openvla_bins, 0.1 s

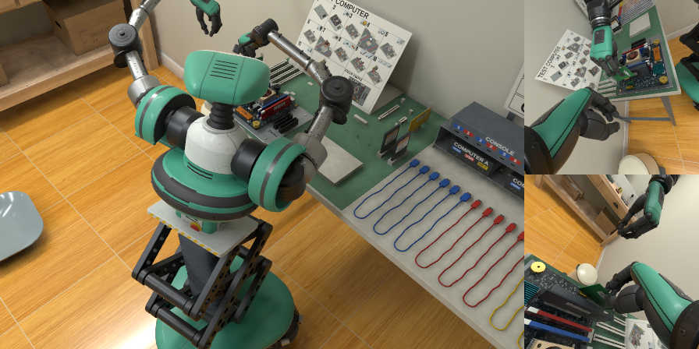R -42 -409 1707, 10 51 85, -58 -67 47, 0, tips 15 41 124, 24 52 126, 7 53 125, -10 42 56, -22 42 51. L -192 -522 1750, 0 67 74, -94 -25 23, 6, tips 15 -37 125, 23 -57 126, 6 -57 125, -10 -40 66, -21 -39 60. Base. Camera 1964, -1 -67 -74

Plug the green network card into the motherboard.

128 130 131 128 128 128 0 128 128 128 128 128 128 128 128 128 128 128 128 128 128 128 128 128 128 128 128 128 15 128 128 128 128 128 128 128 128 128 128 128 128 128 128 128 128 128 128
